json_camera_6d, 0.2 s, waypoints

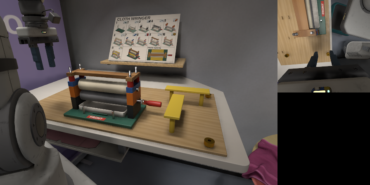R -323 -96 551, 3 94 35, -33 34 -88, 39. Camera 299, -2 -93 -36
{"arm": {"position": [-0.323, -0.096, 0.551], "rotation": [0.944, 0.093, -0.317, -0.330, 0.341, -0.880], "gripper": 0.039}}

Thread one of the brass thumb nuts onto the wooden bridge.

{"arm": {"position": [-0.378, -0.067, 0.565], "rotation": [0.946, 0.102, -0.306, -0.322, 0.343, -0.882], "gripper": 0.039}}
